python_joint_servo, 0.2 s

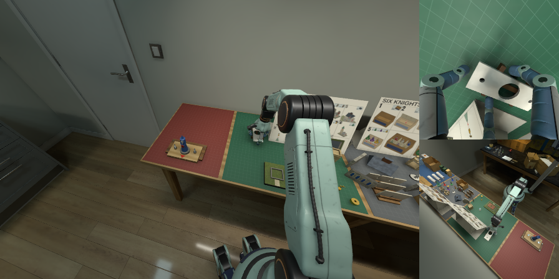R joints 26 47 68 5 54 -2, 552 -276 21, 4 -1 -100, 90 -44 4, 80, tips 0 -48 147, 41 24 146, -41 24 146. Torso joints 230. Base. Camera 51 188 656, 66 -19 -73, -28 -96 0
arm.servo_j([0.449, 0.816, 1.188, 0.093, 0.947, -0.037])
arm.gripper.move(0.080)
arm.move_thumb(0.000, -0.048, 0.147)
arm.move_index(0.041, 0.024, 0.146)
arm.move_middle(-0.041, 0.024, 0.146)
torso.move(0.230)
base.move(0.000, 0.000, 0.000)

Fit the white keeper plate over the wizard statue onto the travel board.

arm.gripper.move(0.071)
arm.move_thumb(0.000, -0.043, 0.146)
arm.move_index(0.037, 0.021, 0.146)
arm.move_middle(-0.037, 0.021, 0.146)
